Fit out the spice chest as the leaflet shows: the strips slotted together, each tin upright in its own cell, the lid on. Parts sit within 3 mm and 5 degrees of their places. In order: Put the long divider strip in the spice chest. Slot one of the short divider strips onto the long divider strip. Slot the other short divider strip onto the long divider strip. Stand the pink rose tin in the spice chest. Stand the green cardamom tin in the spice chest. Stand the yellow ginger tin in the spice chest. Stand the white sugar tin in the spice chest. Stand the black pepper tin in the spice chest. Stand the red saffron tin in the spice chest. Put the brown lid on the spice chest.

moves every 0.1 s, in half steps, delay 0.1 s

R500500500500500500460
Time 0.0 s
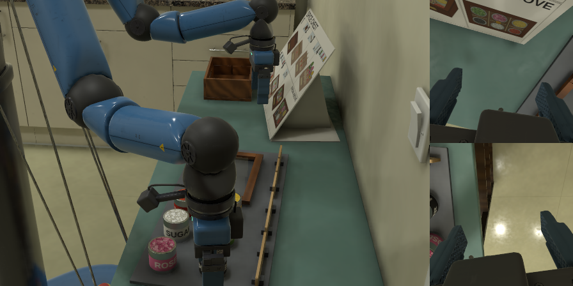C527 R496643411500600500507500400094e446595472 L530643594500600500507500400094e452597609

R502496504500496500460 L488500505
R507492509500490500460 L471500510
R512488514500480500500 L447502519
R517482522500472500500 L421502527
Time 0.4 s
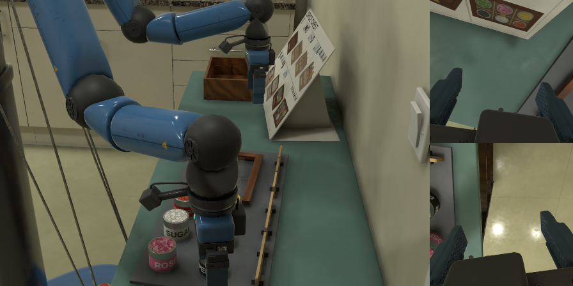C527 R497642412500600500513500401090e446595473 L526643596500600500507500400094e450598610

R521478527500466500460 L406504533
R523476528500462500460 L400504536499500497500
R523476528500462500470 L397504536500500496500
R524478526500462500500 L398504535500500496500
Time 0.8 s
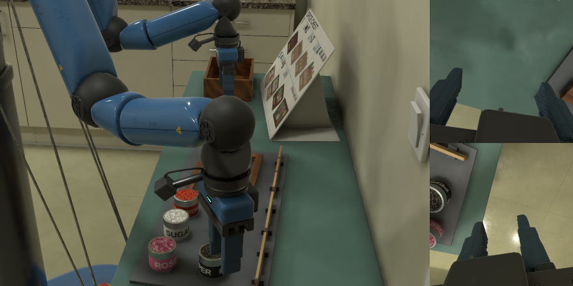C527 R502637418500600500539500408032e448595474 L505644603502600500507499400094e431606614

R526478527500462500500 L398506535
R526476527499464497500 L398506535
R521480524498468496500 L397506536
R515486518497474498500 L395506535500500504500
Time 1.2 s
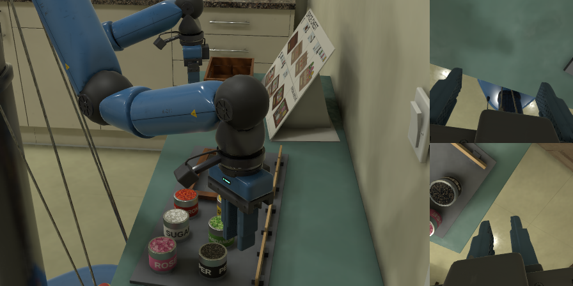C527 R508632423501600499563499422024e451595476 L483645611504600500507499400094e407609618

R512488514497480498500 L394510533501500505500
R513488513498482496500 L395518528501500505500
R517486515496478495500 L398530523
R521484519494472494500 L402540516501500503500
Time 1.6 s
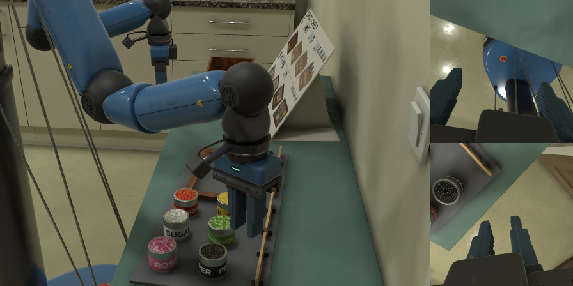C527 R511629427504600497575495434024e452595478 L460648618501600500507500400094e384607618

R519484518496474495500 L406552509
R513488513497482498500 L412562503
R508492507498490499500 L419566499
R503496502498496499500 L426566496
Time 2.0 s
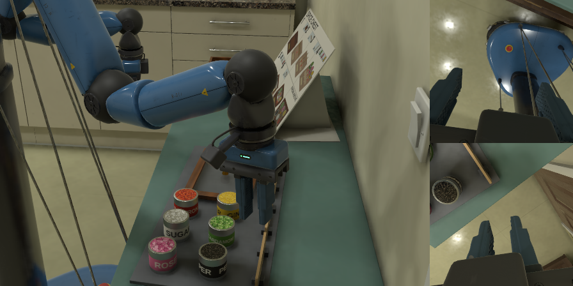C527 R515627430507600494585491447024e452596480 L440660620500600500507500400094e362598615

L442554496
L461536495
L480520498
hold
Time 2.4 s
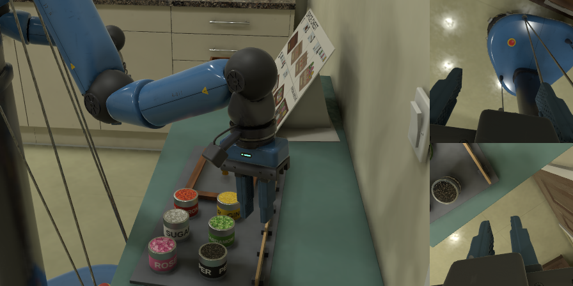C527 R515626430507600494585491448024e452596480 L428670619500600500507500400094e352591614

L499500502
L500498500
hold
hold
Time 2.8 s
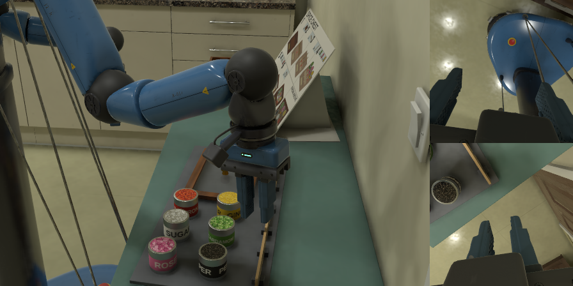C527 R515626430507600494585491448024e452596480 L428671620500600500507500400094e351590613

B500503503
B499512511
B498523521
B497534531
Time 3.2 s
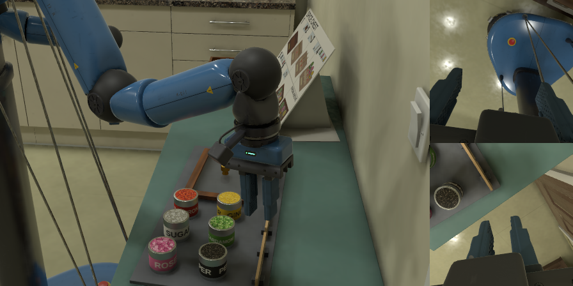C527 R518627435507600495586491450024e453596483 L426671623500600501510501400094e350590615

B497542539
B496548545
B495552548
B495552548
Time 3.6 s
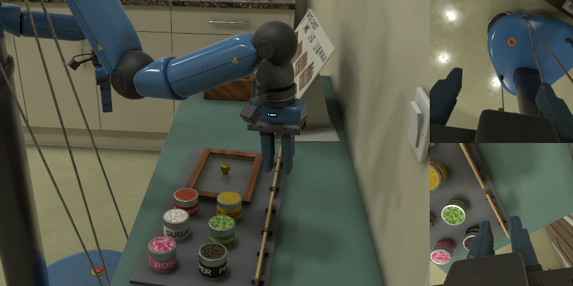C527 R529626472508600495592491461024e459596508 L415671647500600500522500402094e342590628

B495550546
B495545543
B496538536
R499502497 B498529528
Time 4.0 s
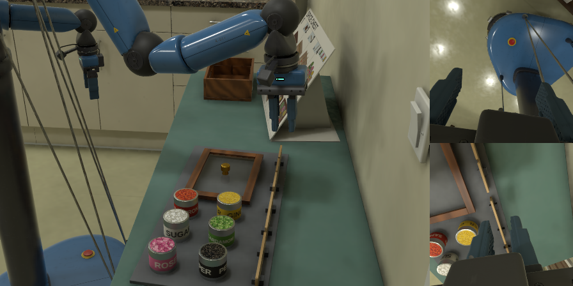C527 R535626513509600496596491474024e461596540 L399671670500600500535500406094e328590641

B499519518
hold
hold
hold
